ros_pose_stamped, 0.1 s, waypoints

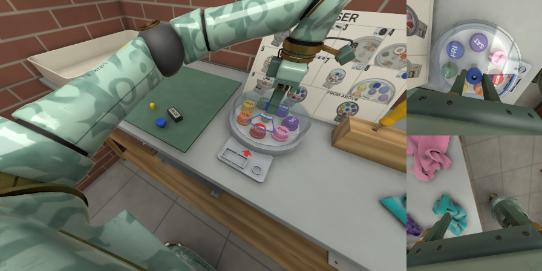R 360 -524 218, 0 0 -100, -100 -1 0, 110. L 602 38 97, -1 0 -100, -100 -10 1, 35. Base. Head 32 50. Camera 237 40 332, 54 34 -77, 53 -85 0
right_pose: {position: {x: 0.3595, y: -0.5236, z: 0.2180}, orientation: {x: -0.709, y: 0.705, z: 0.001, w: 0.002}}
right_gripper: {position: 0.1100}
left_pose: {position: {x: 0.6017, y: 0.0384, z: 0.0973}, orientation: {x: 0.740, y: -0.673, z: -0.005, w: 0.004}}
left_gripper: {position: 0.0350}
base: {forward: 0.0000, left: 0.0000, turn_left: 0.000}
head: {pan: 0.557, tilt: 0.874}

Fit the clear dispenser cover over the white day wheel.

right_pose: {position: {x: 0.3598, y: -0.5232, z: 0.2178}, orientation: {x: -0.709, y: 0.706, z: 0.002, w: 0.001}}
left_pose: {position: {x: 0.6028, y: 0.0387, z: 0.0863}, orientation: {x: 0.740, y: -0.673, z: -0.005, w: 0.003}}
left_gripper: {position: 0.0000}
base: {forward: 0.0001, left: 0.0000, turn_left: 0.000}
head: {pan: 0.544, tilt: 0.876}
